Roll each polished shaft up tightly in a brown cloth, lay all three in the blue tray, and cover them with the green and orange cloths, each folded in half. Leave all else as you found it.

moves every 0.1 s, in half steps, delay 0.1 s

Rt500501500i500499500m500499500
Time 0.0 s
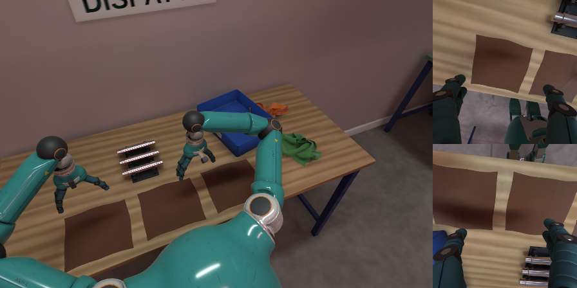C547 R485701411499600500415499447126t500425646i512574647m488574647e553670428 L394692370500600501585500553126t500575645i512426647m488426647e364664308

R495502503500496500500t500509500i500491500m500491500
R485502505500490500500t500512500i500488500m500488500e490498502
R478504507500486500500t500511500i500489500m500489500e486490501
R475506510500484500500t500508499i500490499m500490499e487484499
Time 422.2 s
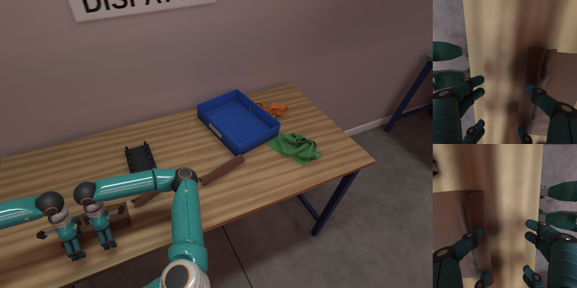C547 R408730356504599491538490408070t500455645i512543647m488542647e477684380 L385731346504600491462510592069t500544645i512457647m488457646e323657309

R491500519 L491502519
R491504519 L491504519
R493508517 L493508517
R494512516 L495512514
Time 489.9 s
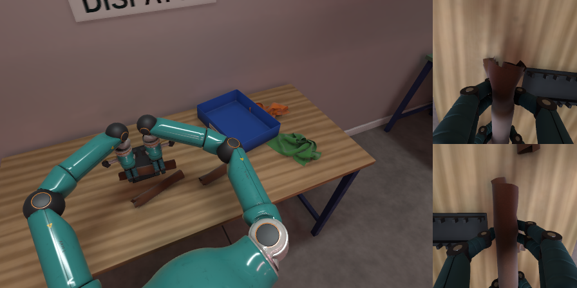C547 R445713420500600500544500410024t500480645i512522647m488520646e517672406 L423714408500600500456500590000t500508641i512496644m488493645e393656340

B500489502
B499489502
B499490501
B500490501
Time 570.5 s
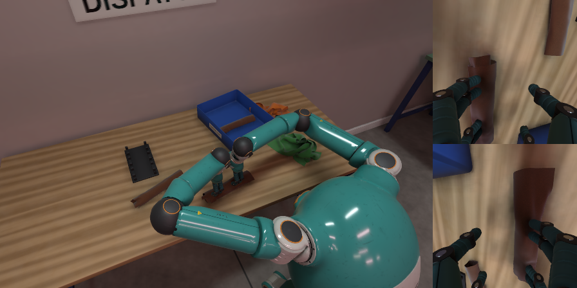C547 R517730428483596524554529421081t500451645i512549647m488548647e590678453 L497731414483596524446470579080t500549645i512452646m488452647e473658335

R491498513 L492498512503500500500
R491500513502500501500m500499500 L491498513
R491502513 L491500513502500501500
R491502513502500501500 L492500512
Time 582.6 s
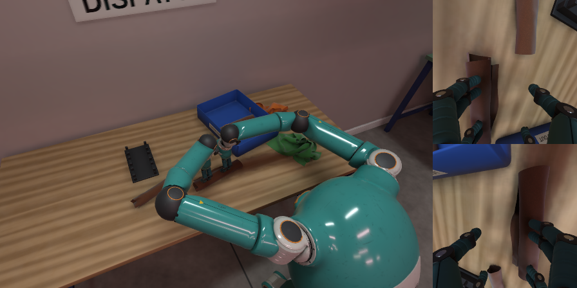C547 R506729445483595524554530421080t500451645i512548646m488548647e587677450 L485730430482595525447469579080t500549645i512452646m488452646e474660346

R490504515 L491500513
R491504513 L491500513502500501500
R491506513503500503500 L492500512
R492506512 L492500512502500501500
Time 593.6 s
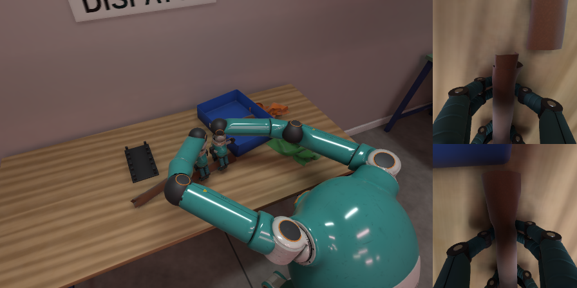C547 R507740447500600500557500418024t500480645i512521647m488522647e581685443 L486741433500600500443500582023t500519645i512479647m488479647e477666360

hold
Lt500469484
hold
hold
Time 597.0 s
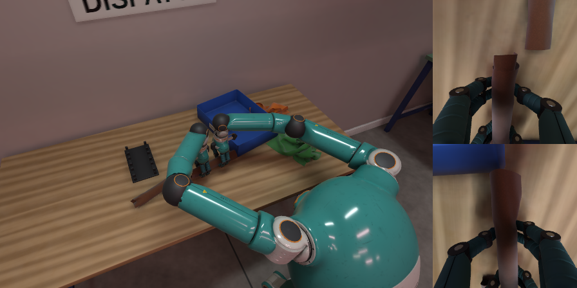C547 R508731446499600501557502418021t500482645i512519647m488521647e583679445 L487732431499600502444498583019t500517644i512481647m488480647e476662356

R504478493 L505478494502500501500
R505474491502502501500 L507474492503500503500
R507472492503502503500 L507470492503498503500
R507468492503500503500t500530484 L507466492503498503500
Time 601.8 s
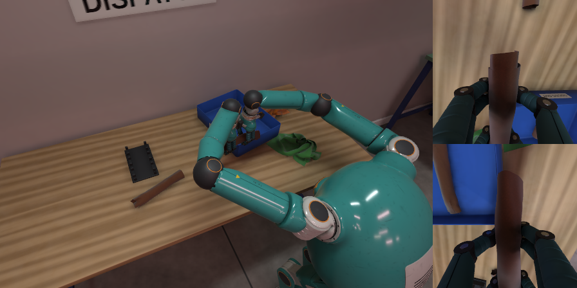C547 R533708457493599510556512418008t500487646i512511646m488514647e609667464 L513710443493599510444488582010t500514646i512486647m488487647e498652364

hold
hold
hold
hold
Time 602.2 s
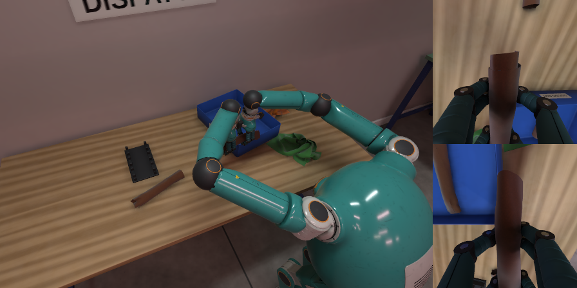C547 R533708457493599510556512418008t500487646i512511646m488514647e609667464 L513710443493599510444488582010t500514646i512486647m488486647e498652364

hold
hold
R507496504 L506496505
R511496509 L511496509
R515498513 L515496513
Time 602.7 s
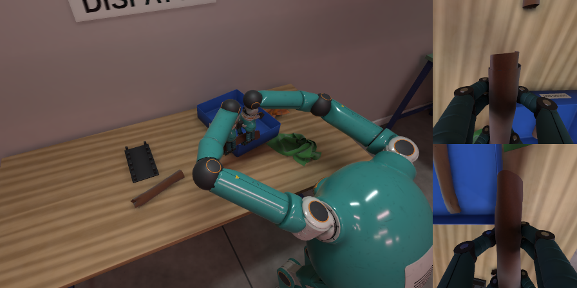C547 R534708458493599510556512418008t500487646i512511646m488514648e610667465 L514710444493599510444488582010t500514646i512486647m488486647e498652365

R518498516 L518496516
R520498520 L520494520
R520496523 L521494521
R521496524 L521496524
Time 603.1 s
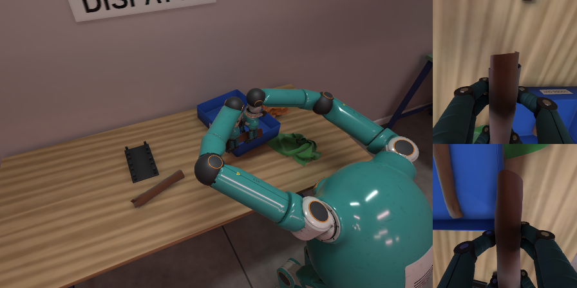C547 R537708461493599510556512418009t500487646i512511646m488514648e613667468 L517710447493599510444488582010t500514646i512486647m488486647e500652369

R524496527 L522496527
R523498531 L523494531502500501500
R523498534 L525494532
R523496534i500499500 L523496534
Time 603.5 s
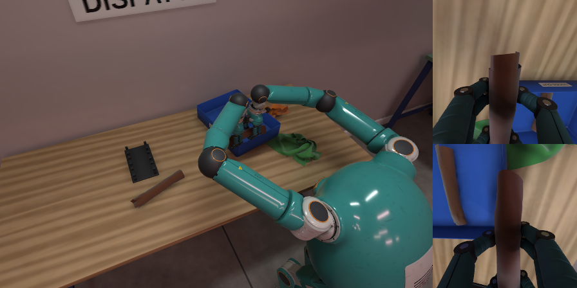C547 R542708468493599510556512418009t500487646i512512646m488514648e619668473 L522709454493599510444488582010t500514646i512486647m488486647e503652377

R523496534 L522496535
R521498537503500500500 L521496537
R521498540 L521496540
R521496543 L521496543503500500500
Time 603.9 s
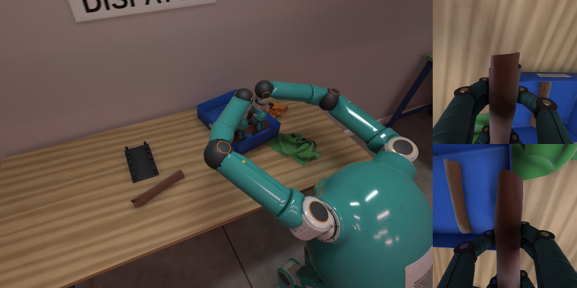C547 R547708476493599511556513418009t500487646i512512647m488514648e624669477 L527710462493599510444488582010t500514646i512486647m488486647e507653386

R523498544 L521496545
R521498548502500501500 L520498547502500501500
R519500551e523496513 L519500551503500503500
R515502553502500501500e520496510 L516500551
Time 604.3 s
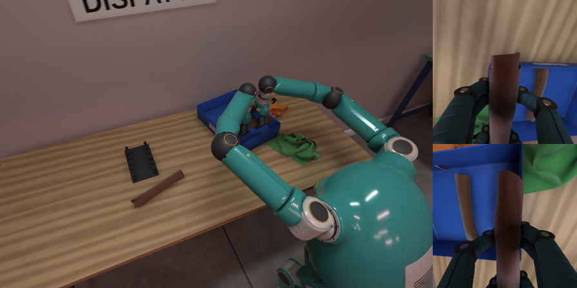C547 R551708485493599511556514418009t500487646i512512647m488515648e628669479 L531710471493599511444487582011t500514646i512486647m488486648e512654393

R513502552502500501500 L512500550
R507502546502500501500 L506500548502500501500
R501502544 L501502544
R493506539503500500500 L491506537504500501500
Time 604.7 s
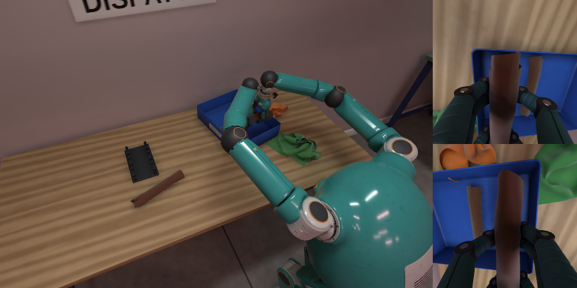C547 R554709496492599512556515418009t500487646i512512647m488515648e631669481 L533710482492599512445485582011t500514646i512486647m488486648e520656402

R485510535504500501500 L485510532
R481516534 L481516531
R481522534 L481522534502500501500
R483528528502500501500 L484528531
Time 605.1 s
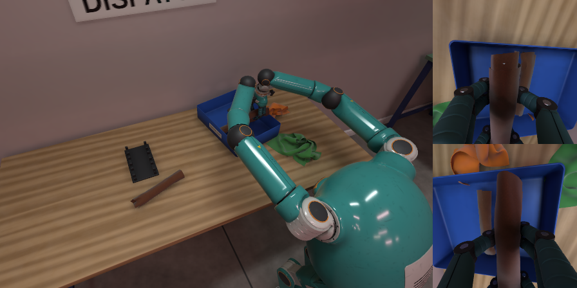C547 R550713505491599514556516419009t500487646i512512647m488515648e625671478 L530714491491599514445484582011t500514646i512486647m488486648e526661409

R487528523503500503500 L487530523503500503500
R491528516 L491528513
R495526506 L495526506
R499526502 L497526503
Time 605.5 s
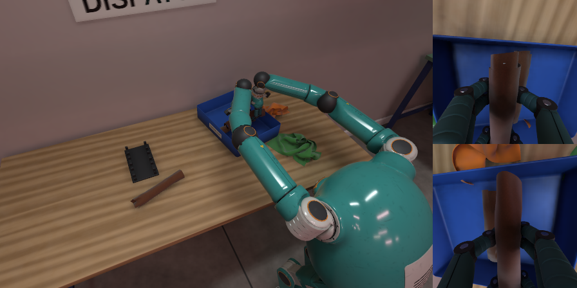C547 R547720510490598515555518419009t500487646i512512647m488515648e623675477 L527721496490598515445482581011t500514646i512486647m488486647e529666412

R500526500 L499526502
R500524500 L500522500
R500522500 L501520498
R501518498 L501518498
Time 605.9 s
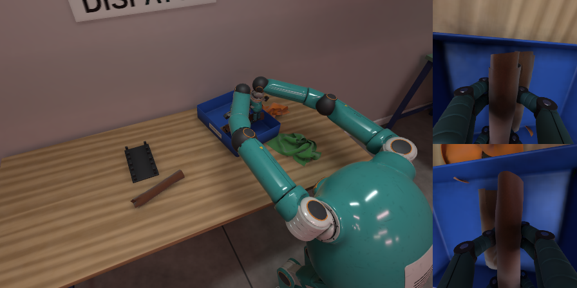C547 R547726510490598515555518419009t500487646i512512647m488515648e623678477 L527727496490598515445482581011t500514646i512486647m488486647e528669412

R501512498 L500512500
R500506500 L500504500
hold
hold
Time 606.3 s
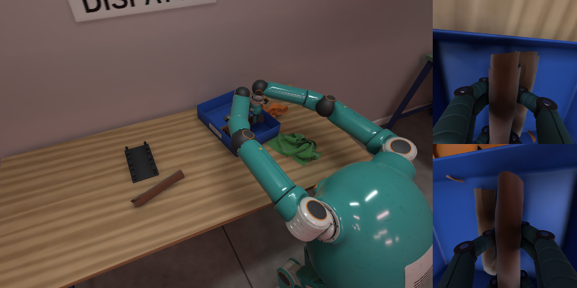C547 R547729510490598515555518419009t500487646i512512647m488515648e623679477 L527730496490598515445482581011t500514646i512486647m488486647e528670413

L501496498
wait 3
R500496497 L500494497
hold
hold
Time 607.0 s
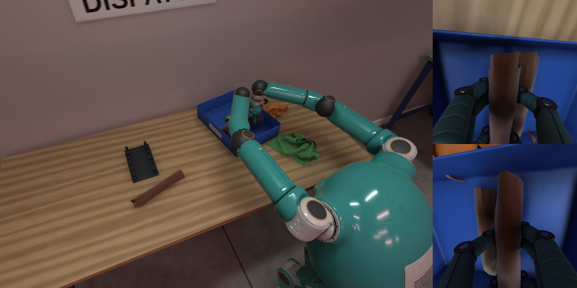C547 R547729510490598515555518419009t500487646i512512647m488515648e623679477 L527730496490598515445482581011t500514646i512486647m488486647e528670412

L501496498
hold
R501498498 L501498498
R501500498 L501500498
R501506498 L501504498
R501508498 L501508498
R501510498 L501510498
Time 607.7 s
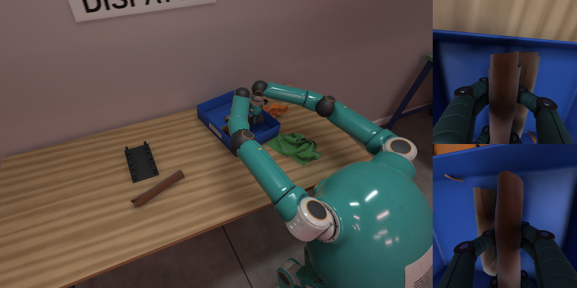C547 R547730510490598515555518419009t500487646i512512647m488515648e623680478 L527731496490598515445482581011t500514646i512486647m488486648e528671412

R503512497 L503510497
R503512497 L503512497
R503512497 L503512497
R504512493e506500502 L504510493
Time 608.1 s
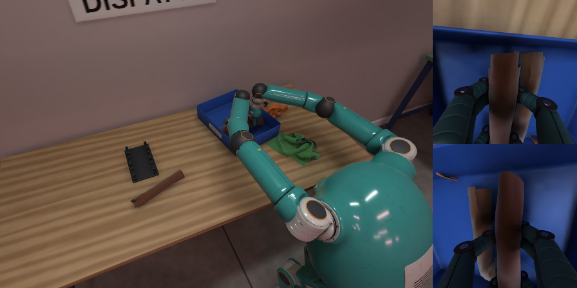C547 R547733510490598515555518419009t500487646i512512647m488515648e624682478 L527735496490598515445482581011t500514646i512486647m488486648e527672412

R505510491 L505508491
R505506491 L505506491498500499500
R508510491498500499500 L508510491
R507504492 L507504492
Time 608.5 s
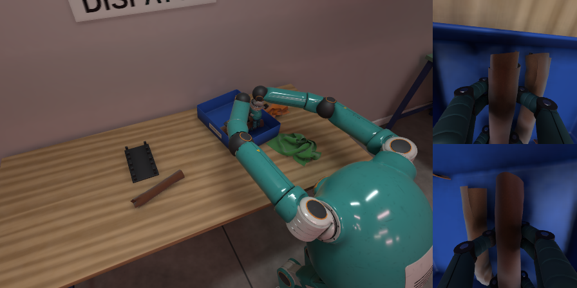C547 R548736508490598515555518419009t500487646i512512647m488515648e626683479 L528737494491599514445483582011t500514646i512486647m488486648e526673411

R507502492497500500500 L504500493
L502498494
hold
R501498498
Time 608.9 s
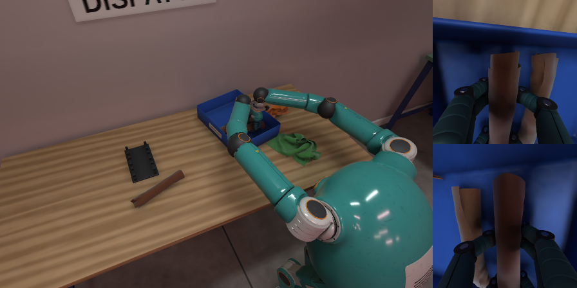C547 R549737507490599514555517418009t500487646i512512647m488515648e627683480 L529738493491599514445483582011t500514646i512486647m488486648e525673410

hold
L501496498
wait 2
R500498500t500500499i500501500m500498499 L501498498t500500499i500501499m500501499
Rt500491500i500510501m500507500 Lt500509501i500492500m500493500
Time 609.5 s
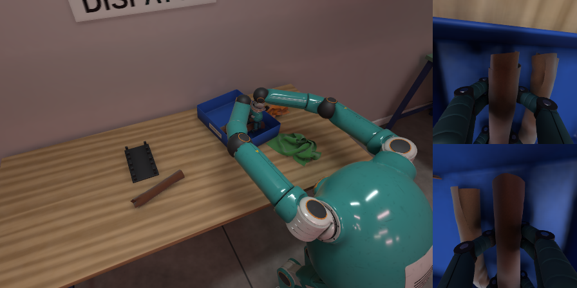C547 R549737507491599514555517418009t500487646i512512647m488515648e627683480 L529738493491599514445483582011t500514646i512486647m488486648e525673410

Rt500481499i500519500m500516499 Lt500518500i500483499m500483499
Rt500480500i500520500m500517499 Lt500519500i500482499m500482499
Rt500483499i500517499m500514498 Lt500515498i500485498m500485498
Rt500492499i500509499m500508499 Lt500507499i500492499m500492499
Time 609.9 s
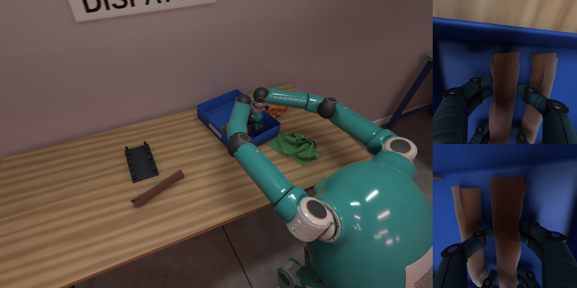C547 R549737507490599514555517418048t500467646i512532647m488532647e627683479 L529738493491598515445483582049t500534646i512468647m488468647e525672410

Ri500503500m500503500 Li500498500m500498500
hold
Rt500501500i500499500 Lt500499500
hold
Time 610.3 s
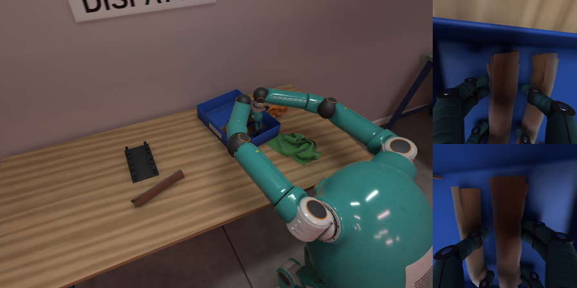C547 R549737507490599514555517418054t500464645i512535647m488535647e627683480 L529738493491599514445483582054t500536645i512465647m488465647e525672410

hold
R500498500 L500498500
hold
hold
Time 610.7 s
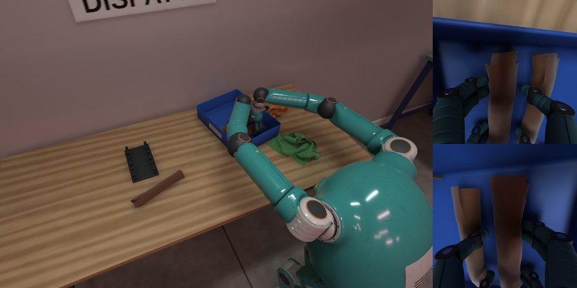C547 R549737507491599514555517418053t500464645i512534647m488535647e627683480 L529738493491599514445483582053t500536645i512465647m488466647e525672410

R500498500
L500498500
hold
R501498498
hold
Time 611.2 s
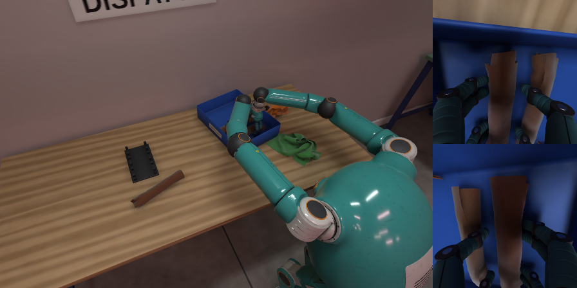C547 R549737507490599514555517418053t500464645i512534647m488535647e627683480 L529738493491599514445483582053t500536645i512465647m488466647e525672410

L500498500
hold
R500498500
hold
L500498500
hold
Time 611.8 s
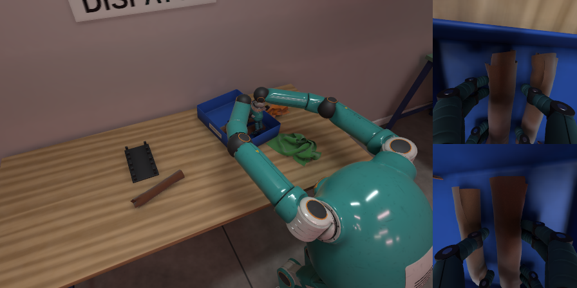C547 R549736507491599514555517418053t500464645i512534647m488535647e627683480 L529737493491599514445483582053t500536645i512465647m488466647e525672410

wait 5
L500502500
hold
hold
hold
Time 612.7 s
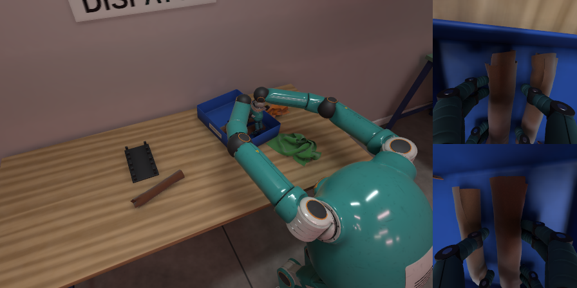C547 R549736507490599514555517418053t500464645i512534647m488535647e627683480 L529738493491599514445483582053t500536645i512465647m488466647e525672410

hold
R501496498503500500500 L501494498502500501500
R501492496506500502500 L503490497503500503500
R502488494506500505500 L502486494505500504500
R504490495506500505500 L502486494506500505500
R503490497505500504500 L500486497509500505500e488478489
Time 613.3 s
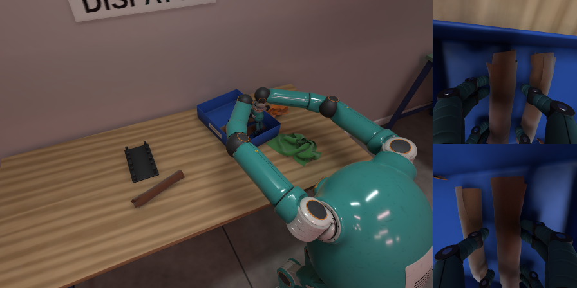C547 R550735506488598517555521419053t500464645i512534647m488535647e630682481 L530735492489598517445480581053t500536645i512465647m488466647e522670408

R501488498507500504500 L501486498507500504500
R500486500509500505500 L500486500507498504500
R499486502506500505500 L500486503507500504500
R497490503505500504500 L497492503506500505500
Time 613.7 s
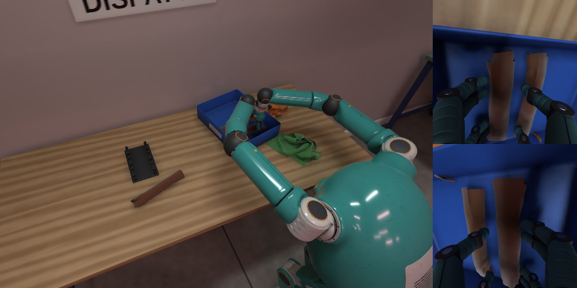C547 R550732506485596523554527420053t500464645i512534647m488535647e633681483 L530732492485596523446473579053t500536645i512465647m488466647e521666406

R496494505506498502500 L496496505506500505500
R496500507506500502500 L495498506
R495500509 L492500509502500501500
R495500509 L495500509
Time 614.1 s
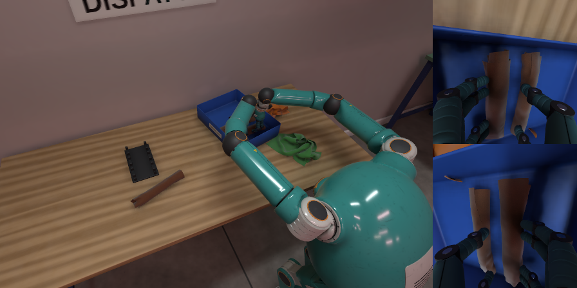C547 R549731507483595526553531422053t500464645i512534647m488535647e633681483 L529731493483595526447469579053t500536645i512465647m488466647e521666406

R495498506 L496498507
R495496506 L495496506502500501500
R493494508502500501500 L495496506
R494494510 L495496509
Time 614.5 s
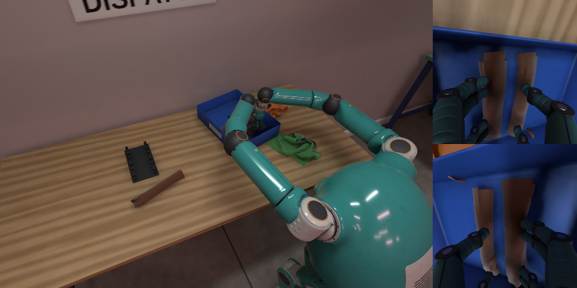C547 R548730509483595526553531421053t500464645i512534647m488535647e632681482 L528731495482595527447468578053t500536645i512465647m488466647e521666407

R494494510m500499499 L494494510
R494496510502500501500 L492494512502500501500
R492496512 L492496512
R491496513 L492496512
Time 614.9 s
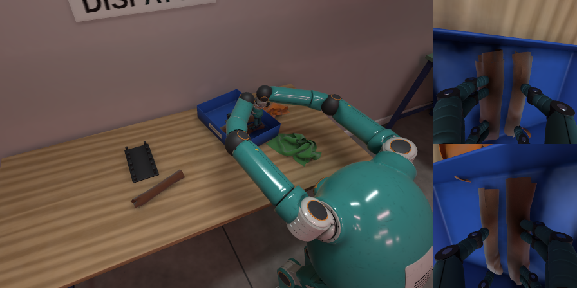C547 R547729511482595527553533422053t500464645i512534647m488535646e630680481 L526730497481594527447467578053t500536645i512465647m488466647e523666408

R489496512502500501500 L492496512
R489496512 L491496513502500501500
R491496513502500501500 L491498513
R492498515 L491498513503500500500
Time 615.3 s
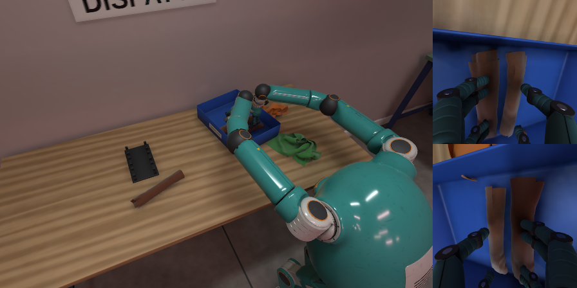C547 R544728514481594528553533422053t500464645i512534647m488534646e627680480 L524729500481594528447466578053t500536645i512465647m488466647e525667410

R492498512502500501500 L492498512
R491498511 L492498512502500501500
R492498512 L494500510
R494498510502500501500 L494500510
